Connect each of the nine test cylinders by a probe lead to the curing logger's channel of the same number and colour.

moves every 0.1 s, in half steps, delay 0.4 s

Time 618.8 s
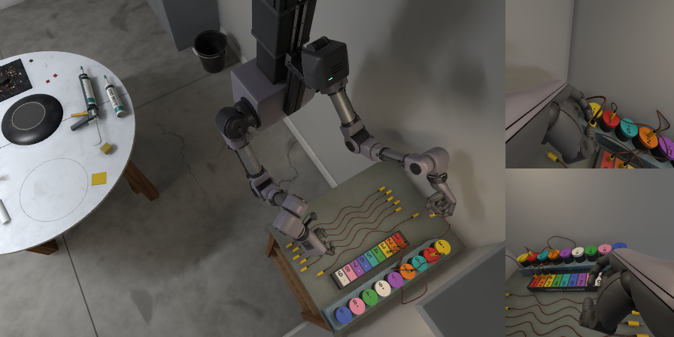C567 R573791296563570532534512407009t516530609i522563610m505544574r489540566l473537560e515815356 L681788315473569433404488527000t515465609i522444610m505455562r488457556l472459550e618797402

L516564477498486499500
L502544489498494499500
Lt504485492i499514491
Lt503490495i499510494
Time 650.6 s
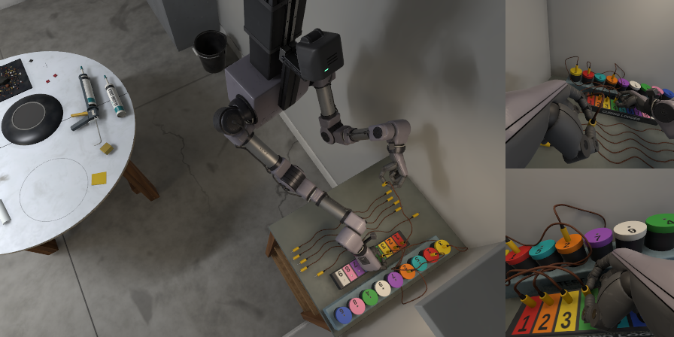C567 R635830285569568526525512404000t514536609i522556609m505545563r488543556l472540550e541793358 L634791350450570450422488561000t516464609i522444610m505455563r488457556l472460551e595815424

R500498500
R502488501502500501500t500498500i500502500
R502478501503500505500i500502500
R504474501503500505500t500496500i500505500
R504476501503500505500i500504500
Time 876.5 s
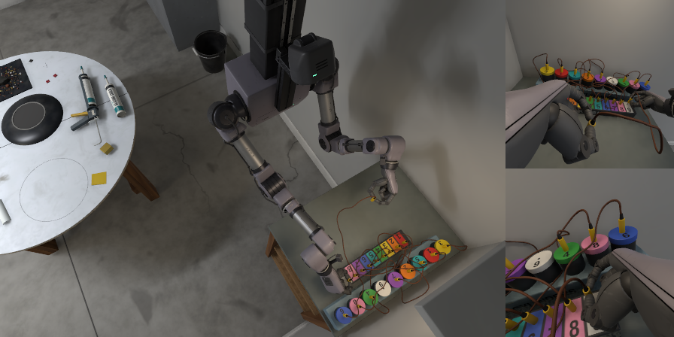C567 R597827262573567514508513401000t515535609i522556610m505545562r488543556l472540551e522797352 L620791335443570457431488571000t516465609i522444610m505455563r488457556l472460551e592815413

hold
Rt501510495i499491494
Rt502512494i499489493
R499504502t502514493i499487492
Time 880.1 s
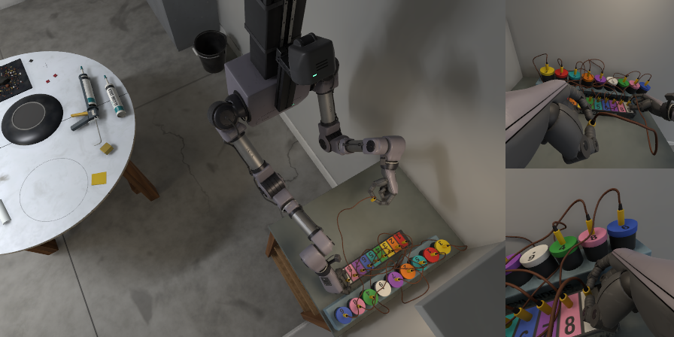C567 R597830262573566514508512401000t514535609i522556609m505545562r488543556l472540551e522798352 L620791335443570457431488571000t516465609i522444610m505455563r488457556l472460551e592816413

R497496498i500501500
R482486494t500499500
R465470493t500499500i500502500
R449448496500498500500t500497500i500504500m500499503r500499502l500499502
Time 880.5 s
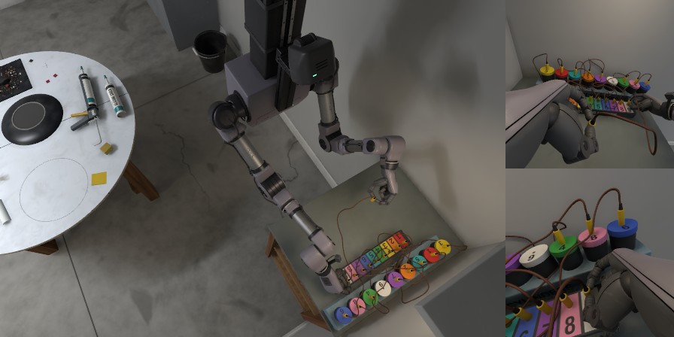C567 R597830262573567514508513401000t514535609i522556609m505545562r488543556l472540551e522797352 L620792335443570457431488571000t516465609i522444610m505455563r488457556l472460551e592816413

R441430503500496500500t501495499i501506500m500499506r500498506l500499504
R437422521501492503500t501496499r500498508l500499504
R436428539501488503500m500500506r500498506l500499505
R437434558499486502500m500500506r500499505l500499504
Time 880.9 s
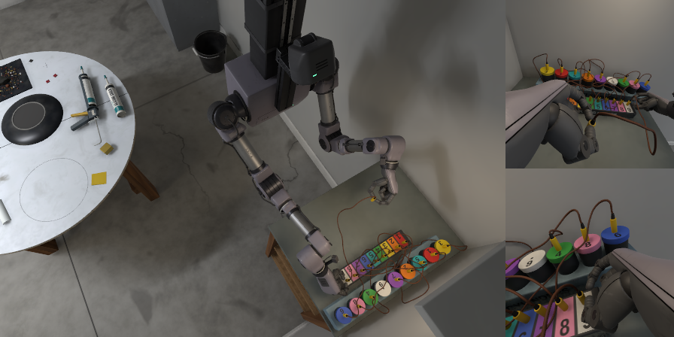C567 R591824261573567514508513401003t514533609i522558609m505545563r488543556l472540551e518800352 L620791335443570457431488571000t516465609i522444610m505455563r488457556l472460551e592815413

R437440570499486502500l500499504
R442446577501486503500m500500503
R444448581501486503500
R445452584501488503500
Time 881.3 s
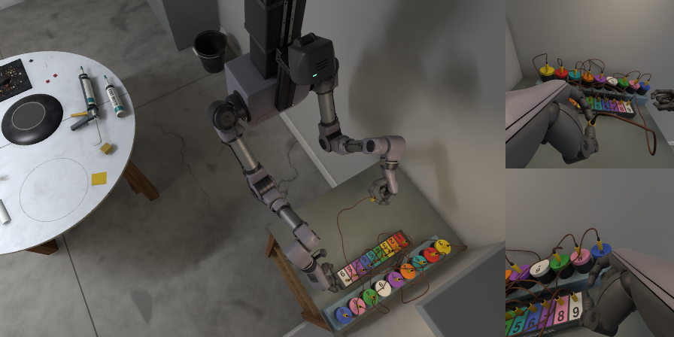C567 R576807270571568519515512402009t515529608i522563609m505544572r489540565l473538558e512806354 L620791335443570457431488571000t516465609i522444610m505455563r488457556l472460551e592815413

R445456584501488503500m500500501
R454464572501488503500
R464472558501490503500
R480484535
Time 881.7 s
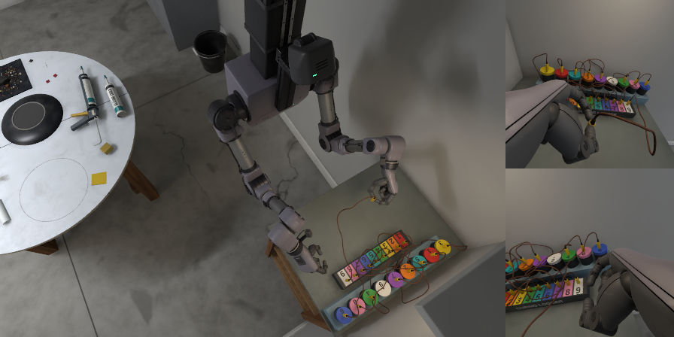C567 R563797288568570524523512403009t515529608i522563609m505544574r489540566l473538559e507813359 L620791335443570457431488571000t516465609i522444610m505455563r488457556l472460551e592815413

R492494514
hold
hold
B501499499
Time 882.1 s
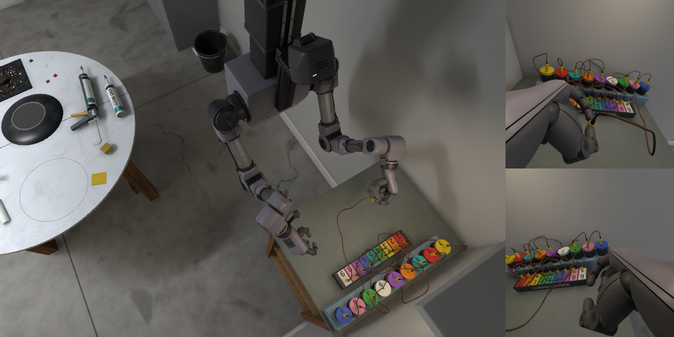C567 R557792298566571527527511404009t515529608i522563609m505544574r489540566l473538559e503815362 L620791335443570457431488571000t516465609i522444610m505455563r488457556l472460551e592815413

B506494492
B515486480
B521480472
B519482476
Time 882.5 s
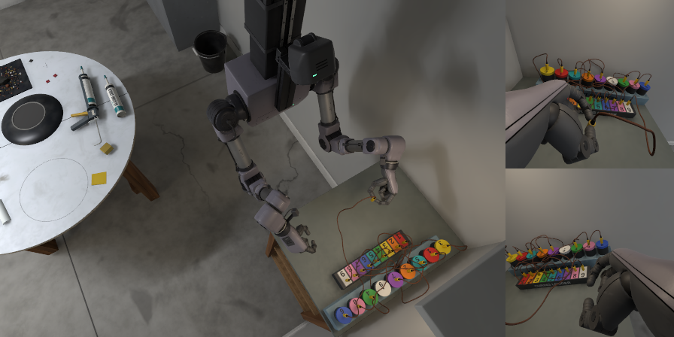C567 R557792298565570528527512405009t515529608i522563609m505544574r489540566l473538559e503815362 L620791335443570457431488571000t516465609i522444610m505455563r488457556l472460551e592815413

B510491488
hold
hold
R502500501
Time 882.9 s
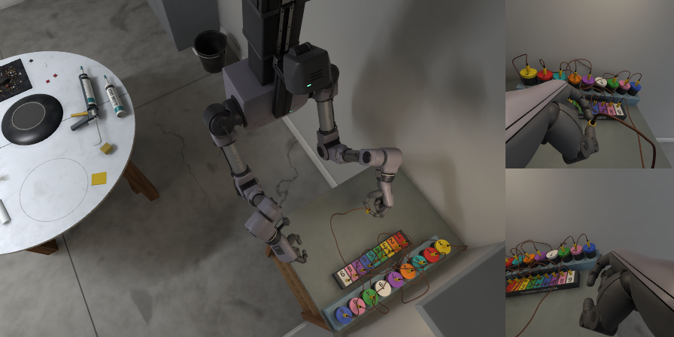C567 R545791285567571523521512403009t515529608i522563609m505544574r489540566l473538559e496815353 L610791318440570461436488576000t515465609i522444610m505455563r488457556l472460551e588815399

hold
hold
hold
hold
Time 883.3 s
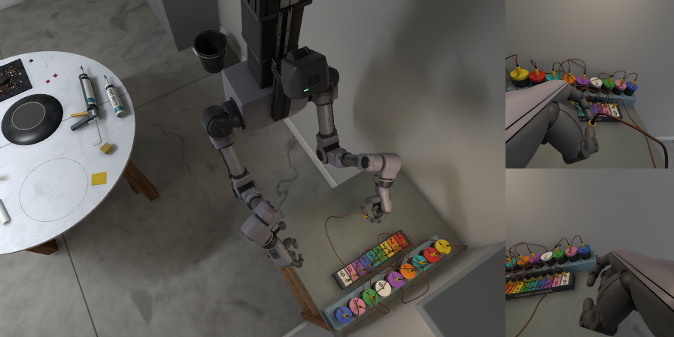C567 R545792285567570523521512403009t515529608i522563609m505544574r489540566l473538559e495815353 L610791318440570461436488576000t515465609i522444610m505455563r488457556l472460551e588815398

hold
hold
hold
hold
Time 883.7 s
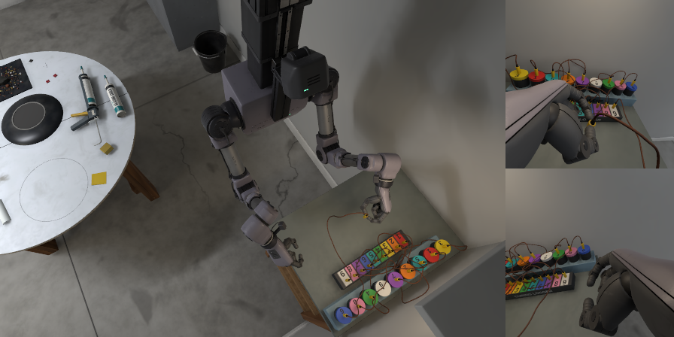C567 R545792285567570523521512403009t515529608i522563609m505544574r489540566l473538559e495815353 L610791318440570461436488576000t515465609i522444610m505455563r488457556l472460551e588815398

hold
hold
hold
L512492466499486502500
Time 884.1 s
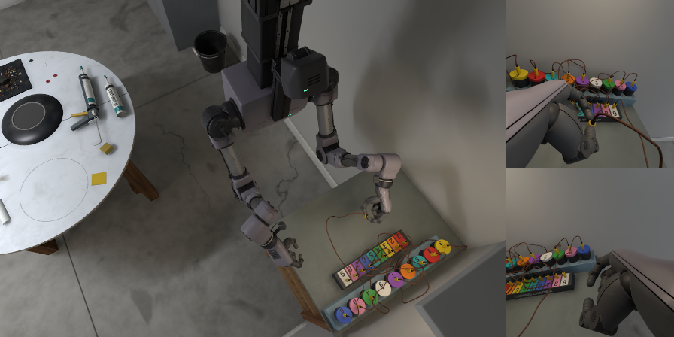C567 R545792285567570523521512403009t515529608i522563609m505544574r489540566l473538559e495815353 L610791318440570461436488576000t515465609i522444610m505455563r488457556l472460551e588815398

L523486429497474501500
L529482405497466501500t502491495
L531482400497462501500t502489495i499510494
L529484403497460501500t502488494i499511493
L529488405496460500500t503486493i499513492
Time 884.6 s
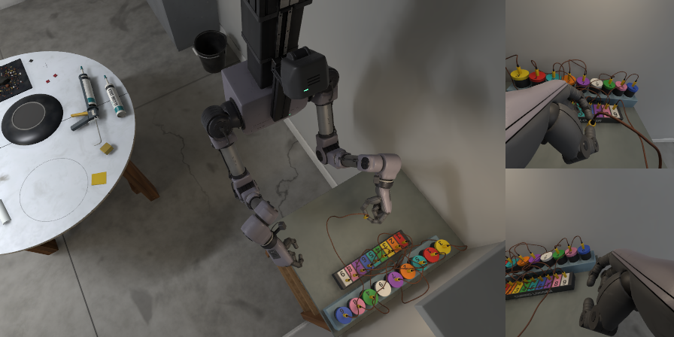C567 R545792286567570523521512403009t515529608i522563609m505544574r489540566l473538559e496815353 L612791313442569457432487572000t515465609i522444610m505455563r488457556l472460551e585813393

L527492404496460500500t503485492i499514491
L525498408496458500500t504483491i499516490
L522508417496458498500
L518520422496458498500
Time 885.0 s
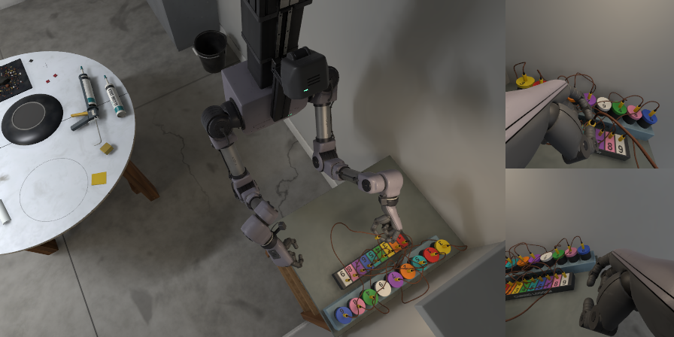C567 R545792285567570523521512403009t515529608i522563609m505544574r489540566l473538559e496815353 L620787290457568441414488549000t515464608i522444610m505455563r488457556l472460551e579803381

L513536433497460501500i499516489
L509550444497462501500
L503560462496474498500
L499562475496488498500
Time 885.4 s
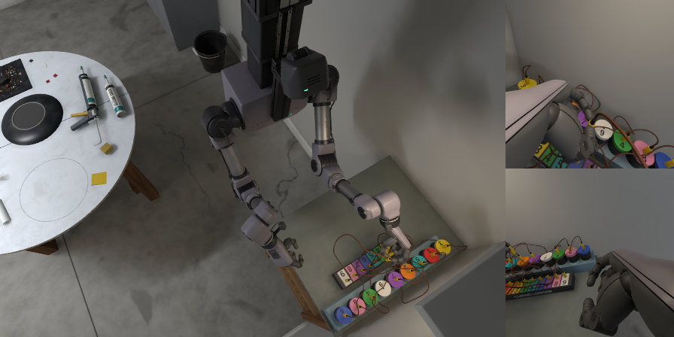C567 R545792285567570523521512403009t515529608i522563609m505544574r489540566l473538559e496815353 L625788273473567431404488526000t515464609i522444610m505455563r488457556l472460551e576793373

L499542488
L501514498500498500500t503487493i499512492
Lt503492496i500508495
L500500500
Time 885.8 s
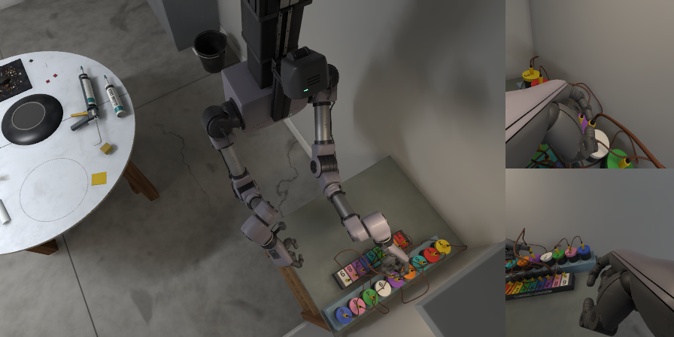C567 R545792285567570523521512403009t515529608i522563609m505544574r489540566l473538559e496815353 L627800262489565425401488505000t515464609i522444610m505455563r488457556l472460551e574790370

hold
hold
hold
hold
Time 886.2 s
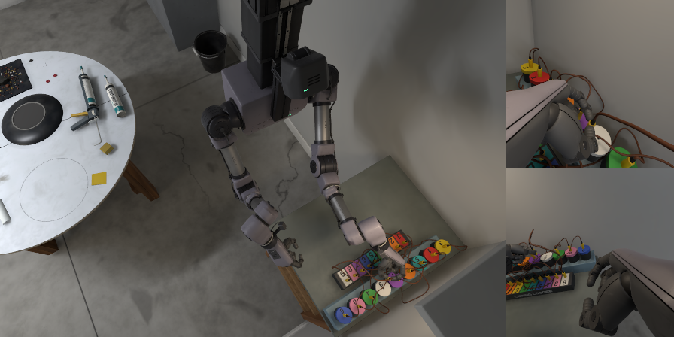C567 R545792285567570523521512403009t515529608i522563609m505544574r489540566l473538559e495815353 L627802262489565425401488504000t515464609i522444610m505455563r488457556l472460551e574791371

hold
hold
hold
hold
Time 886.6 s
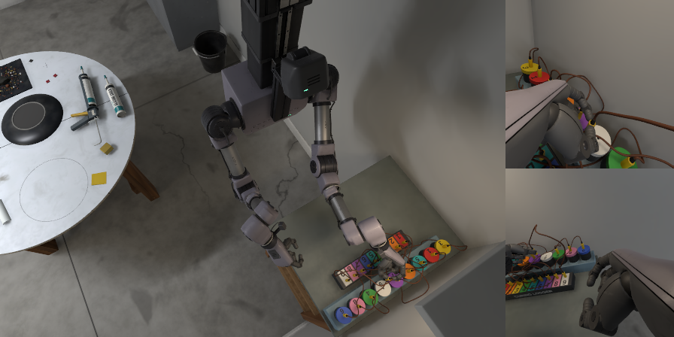C567 R545792285567570523521512403009t515529608i522563609m505544574r489540566l473538559e495815353 L627802262489565425401488504000t516464609i522444610m505455563r488457556l472460551e575791371

hold
hold
hold
hold
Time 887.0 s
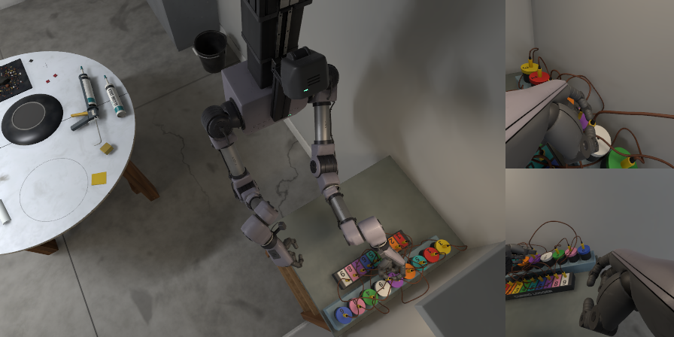C567 R545792285567570523521512403009t515529608i522563609m505544574r489540566l473538559e495815353 L627802262489565425401488504000t516465609i522444610m505455563r488457556l472460551e575791371

hold
hold
hold
L498496486502500501500
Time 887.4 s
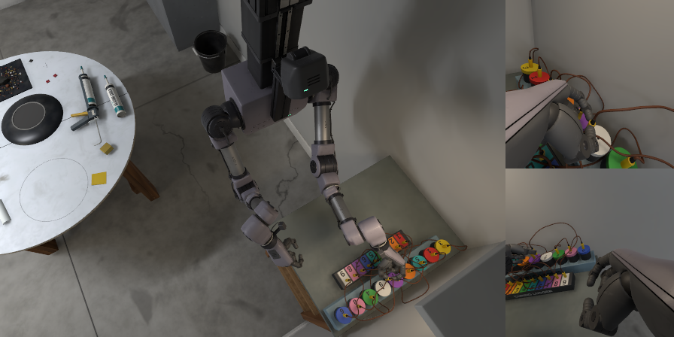C567 R545792285567570523521512403009t515529608i522563609m505544574r489540566l473538559e495815353 L627802262489565425401488504000t516465609i522444610m505455563r488457556l472460551e575791371

L499492470
L502492463503500499500
L503502466
L500514478
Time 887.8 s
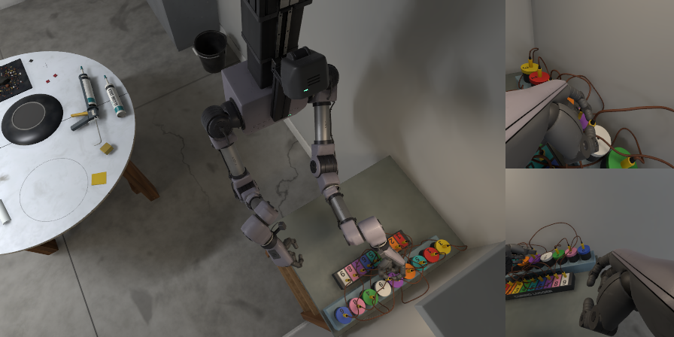C567 R545792286567570523521512403009t515529608i522563609m505544574r489540566l473538559e495815353 L627802261489566425401488504000t516465609i522444610m505455563r488457556l472460551e575789370

L496522489
L495522497
L496518500
L497514501
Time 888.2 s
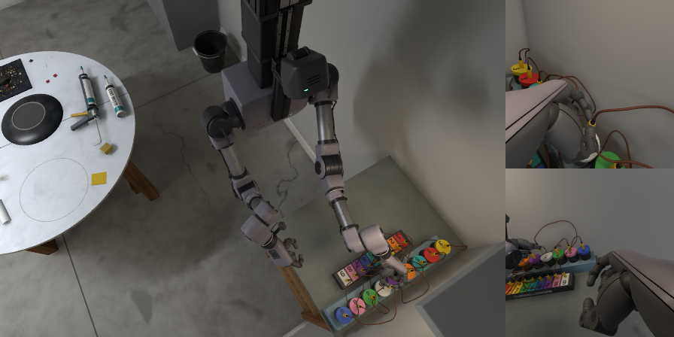C567 R545792285567570523521512403009t515529608i522563609m505544574r489540566l473538559e495815353 L627802254490567426401488504000t516465609i522444610m505455563r488457556l472460551e578781366

L497508501
L497506501
L500504500
L500506500
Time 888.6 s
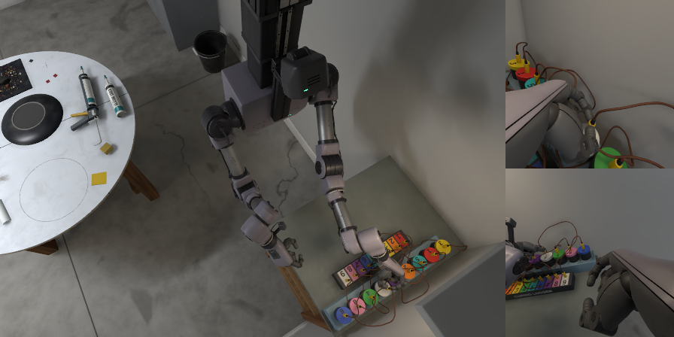C567 R545792285567570523521512403009t515529608i522563609m505544574r489540566l473538559e495815353 L626806254490567426401488504000t516465609i522444610m505455563r488457556l472460551e578782366

L500506500
L500506500
L500506500
hold
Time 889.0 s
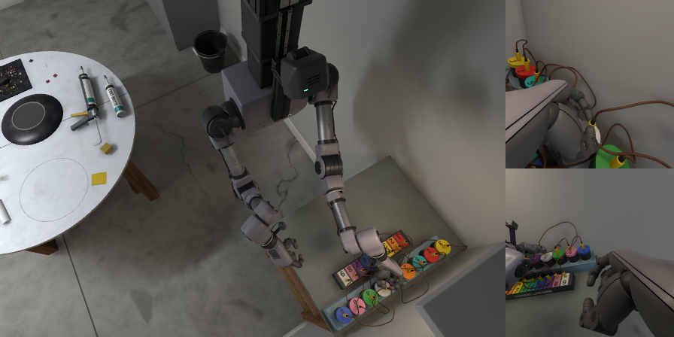C567 R545792285567570523521512403009t515529608i522563609m505544574r489540566l473538559e495815353 L626808254490567426401488504000t516465609i522444610m505455563r488457556l472460551e578782366

hold
Lt502490495i499509494
Lt502489494i499511493
Lt503485492i499514491
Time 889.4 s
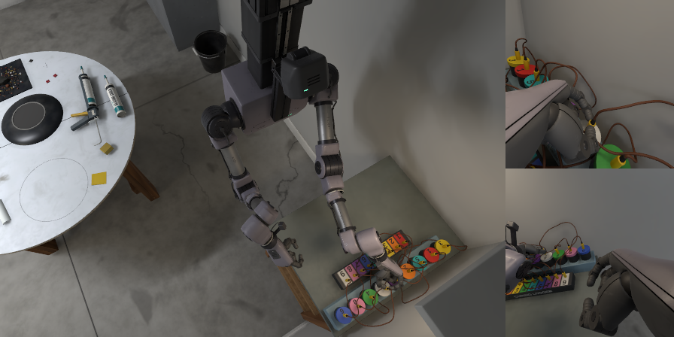C567 R545792285567570523521512403009t515529608i522563609m505544574r489540566l473538559e495815353 L626808254490567426401488504000t516465609i522444610m505455563r488457556l472460551e578782366

Lt504478487i499520485r500500501l500500501
Lt505473483i498524481
L499506502t505473482
L499510502i498524480
L499512502r500500499l500500499
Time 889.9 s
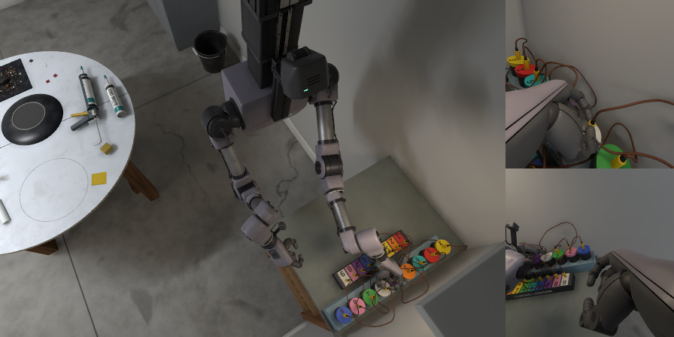C567 R545792285567570523521512403009t515529608i522563609m505544574r489540566l473538559e495815353 L626808254490567426401488504000t516465609i522444610m505455563r488457556l472460551e578782366

L498512504
L498510504
L499512502
L499514502
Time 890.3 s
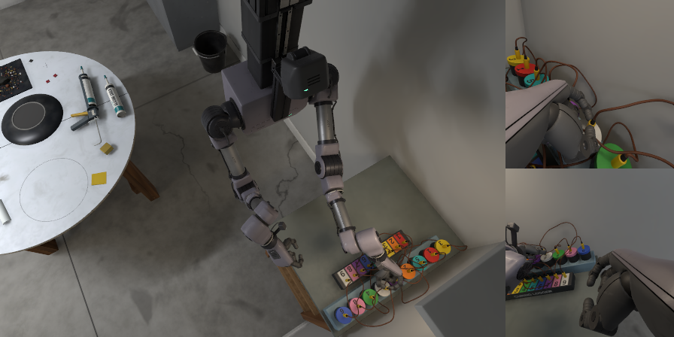C567 R545792285567570523521512403009t515529608i522563609m505544574r489540566l473538559e495815353 L626809254489566426401488504000t515464609i522444610m505455563r488457556l472460551e578783366

L498514504
L498516504
L498520504
L498522504
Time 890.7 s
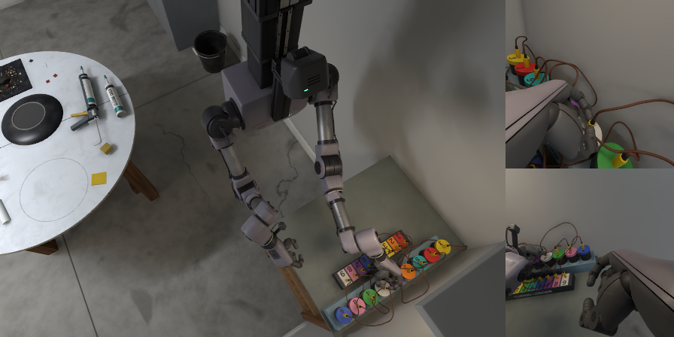C567 R545791285567570523521512403009t515529608i522563609m505544574r489540566l473538559e495815353 L626810254490566426401489504000t516464609i522444610m505455563r488457555l472460550e578783367

L497524505
L497518505
L497522505
L497524505
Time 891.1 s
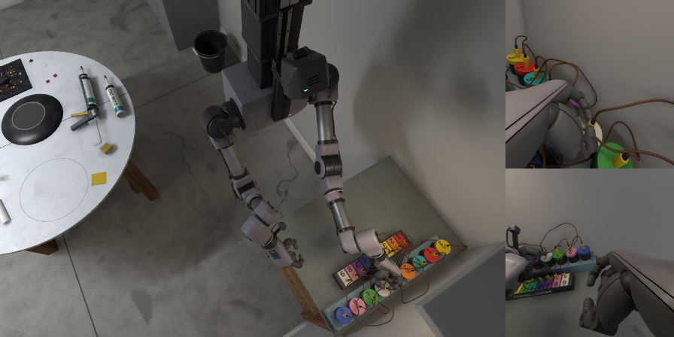C567 R545792285567570523521512403009t515529608i522563609m505544574r489540566l473538559e495815353 L626811254490566426401489504000t516464609i522444610m505455563r488457555l472460550e578784367

hold
hold
hold
L498522504
L498520504
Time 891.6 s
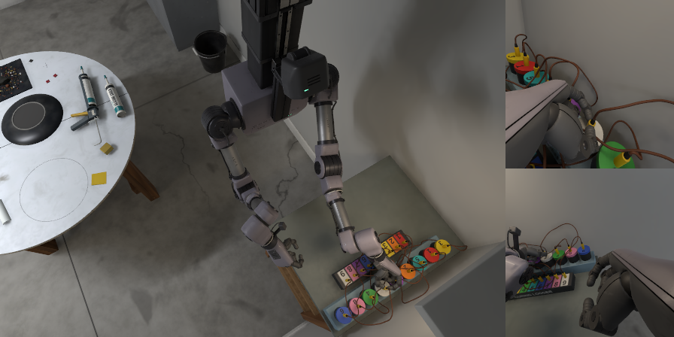C567 R545791285567570523521512403009t515529608i522563609m505544574r489540566l473538559e495815353 L626811254490566425401489504000t516464608i522444610m505455563r488457555l472460550e577784367

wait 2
L499510502t504475484i498522483m500500501r500500501l500500501
L500502500t502486492i499512491m500501505r500502505l500501504
L501498498t500501498i500499498m500499507r500503507l501502507
L502496501t500506500i501493500m500501510r500501506l500501506
L506486516t500507500i501492500r500501506l500501505
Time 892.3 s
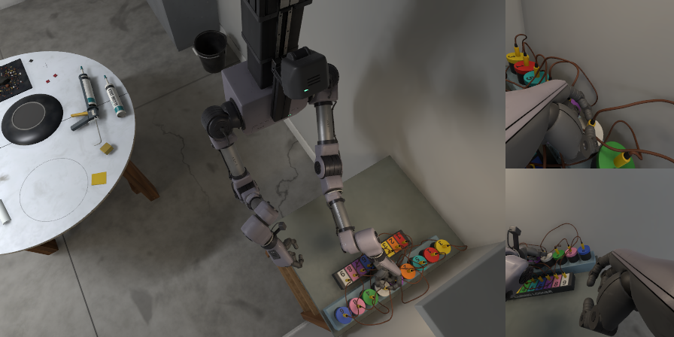C567 R545792285567570523521512403009t515529608i522563609m505544574r489540566l473538559e495815353 L626811254490566426401489504000t516464608i522444610m505455563r488457556l472460551e578784367

L508472535t501507501i501492501l500501503
L506454552500504500500t500502501
L504436560500510500500i500497501r500500501
L501436567502522501500t500499500
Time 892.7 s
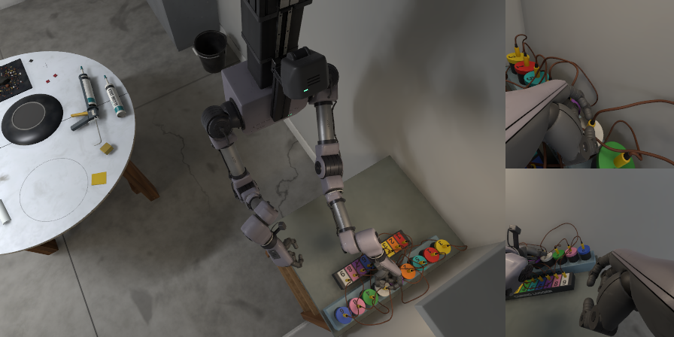C567 R545791285567570523521512403009t515529608i522563609m505544574r489540566l473538559e496815353 L626810255490567426401488504006t515468608i522439609m505456573r489459563l473462558e577785367

L494448573503532499500i500501500
L488464574503536499500i500502500
L482474578503540499500i500503500
L478482583503540499500
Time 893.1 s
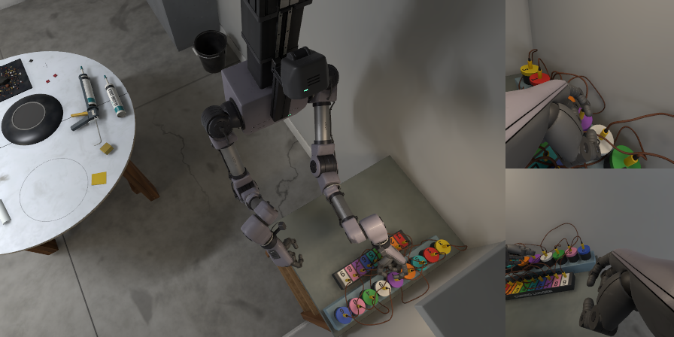C567 R545791285567570523521512403009t515529608i522563609m505544574r489540566l473538559e495815353 L627798268483567427401488512010t516471609i523434610m505457574r489460566l473463559e574794373

L475488583503538499500
L472494584502540501500
L472498584502540501500
L469500587503540499500
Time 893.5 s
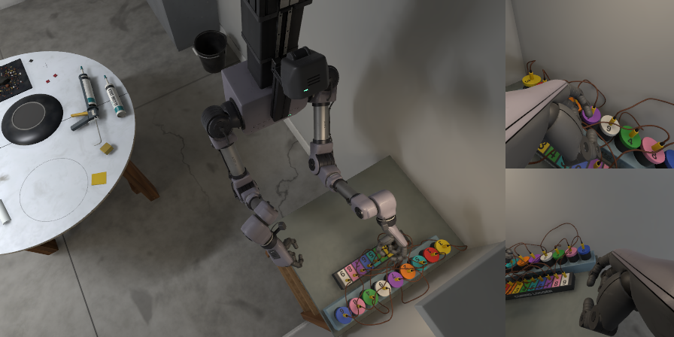C567 R545792285567570523521512403009t515529608i522563609m505544574r489540566l473538559e495815353 L622792287464568436409489540009t516471608i522437610m505457574r489460566l473463559e576802380

L468502584504538500500
L469504578504536500500
L473504569503532499500
L484502541502520501500
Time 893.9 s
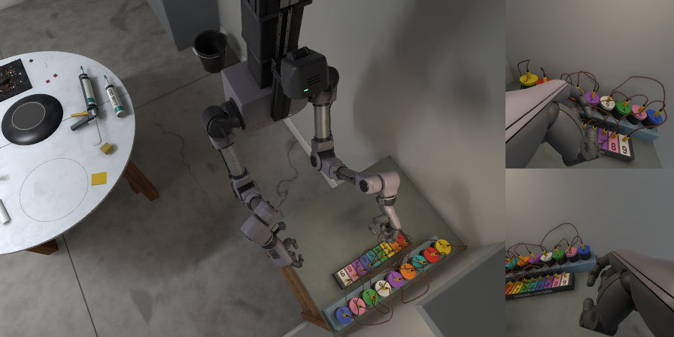C567 R545792285567570523521512403009t515529608i522563609m505544574r489540566l473538559e495815353 L616791303450569448422489561009t516471608i522437610m505457574r489460566l473463559e580811389

L496502513
hold
hold
L500500500
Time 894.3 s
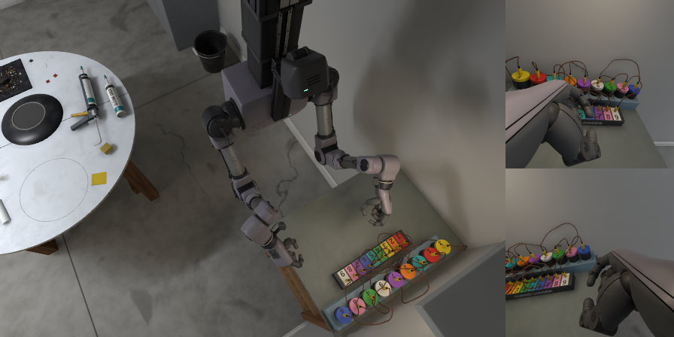C567 R545792286567570523521512403009t515529608i522563609m505544574r489540566l473538559e495815353 L610792318441570460436489576009t516471608i522437610m505457574r489460566l473463559e587816398

hold
hold
L502500501
hold
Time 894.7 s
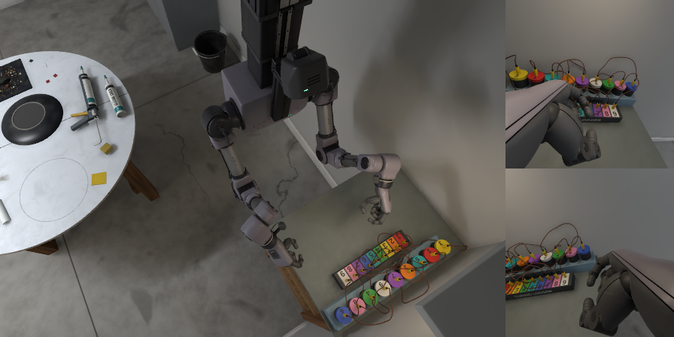C567 R545792285567570523521512403009t515529608i522563609m505544574r489540566l473538559e495815353 L610792318440570461436488576009t516471608i522437610m505457574r489460566l473463559e587816398

hold
hold
R500492500t500499500i500502500 L500492500t500502500i500498500
R500484500t500495500i500506500 L500484500t500505500i501494500
R500480500t501492500i501509500 L501480498t500509501i501491500
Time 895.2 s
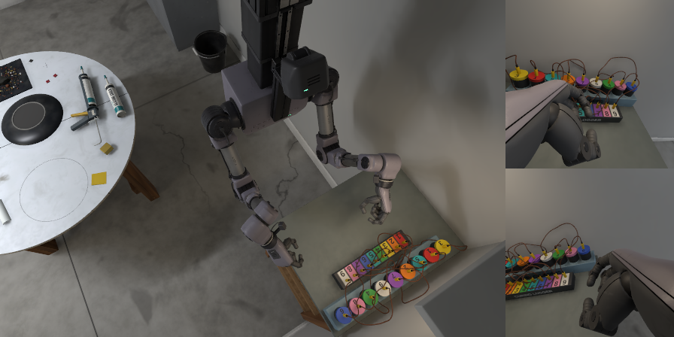C567 R545792285567570523521512403009t515529608i522563609m505544574r489540566l473538559e495815353 L610792318440570461436488576009t516471608i522437610m505457574r489460566l473463559e588816398

R500482500t500490501i501511500 L501482498t500511500i501489500
Rt500489502i501511502 L500488500t500511502i501489502
R500496500t500489506i501511507 Lt500511506i501489507
Rt500488511i501511511 Lt500511511i501490510
R500500500t500490511i500507510 Lt499510511i500494510
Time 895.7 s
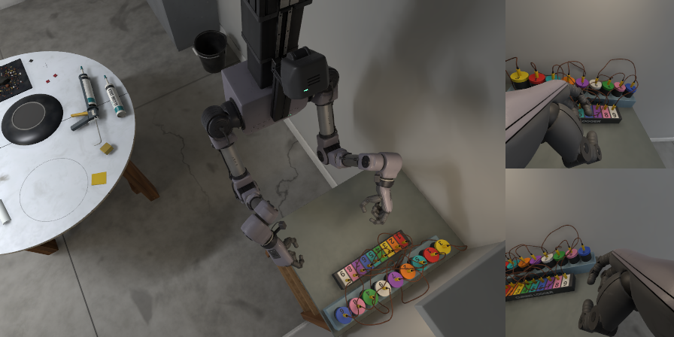C567 R545788286567570523521512403018t515524608i523570609m505544574r489540566l473538559e497814351 L610789318440570461436488576018t516477609i523430610m505457574r489460566l473463559e589814396

Ri500505506 Li500495506
Ri500502503 Lt500502503
B499500500
B493500500
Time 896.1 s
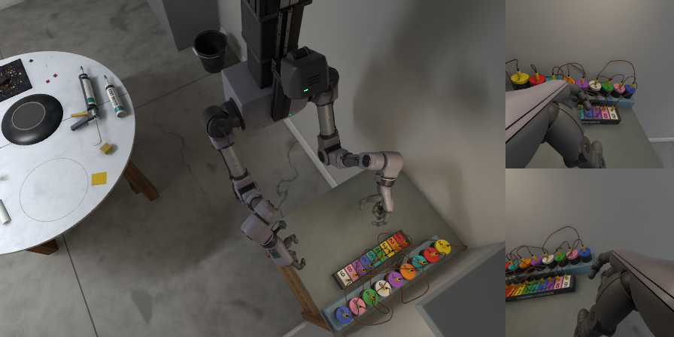C567 R545788286567570523521512403039t515510617i524584619m505544574r489540566l473538559e497813350 L610788318440570461436488576039t515491617i524416618m505457574r489460566l473463559e589814396

B480499500
B466497500
B454496500
B444496501
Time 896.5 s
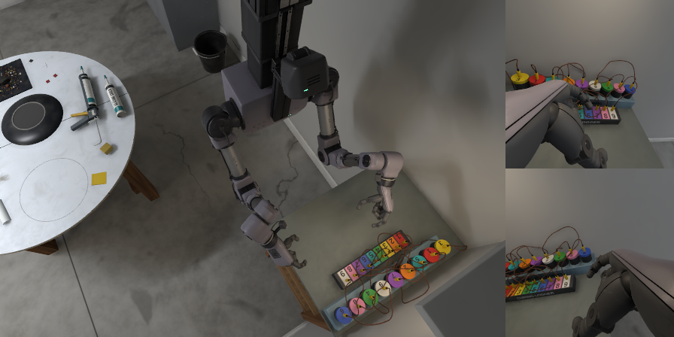C567 R545787286567570523521512403045t515506622i524588623m505544574r489540566l473538559e496813351 L610788318440570461436488576044t515494622i524413623m505457574r489460566l473463559e589814397

B439496501
B437495501
B440495500
B444496500
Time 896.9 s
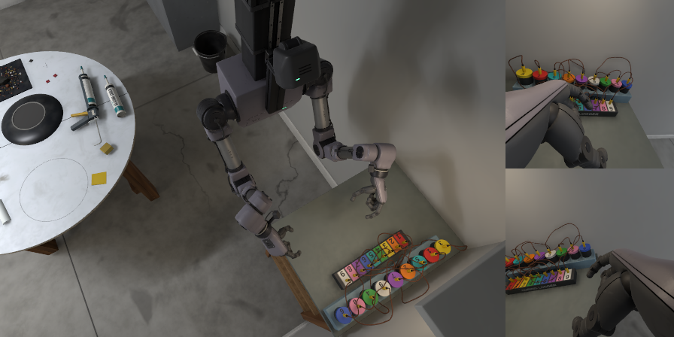C567 R537788299567571523521512403045t515506621i524588623m505544574r489540566l473538559e487813367 L602788331440570461436488576044t515494622i524413623m505457574r489460566l473463559e580814412

B453497500
B465498500
B478498500
B491499500
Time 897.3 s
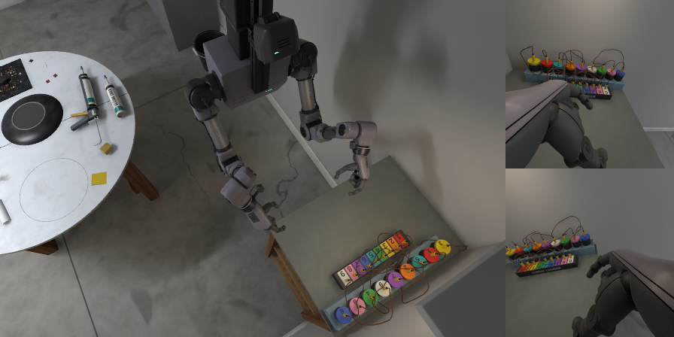C567 R524788322567571523521512403045t515506621i524588623m505544574r489540566l473538559e474813389 L589788354440570461436488576044t515494622i524413623m505457574r489460566l473463559e566814435

hold
hold
hold
hold
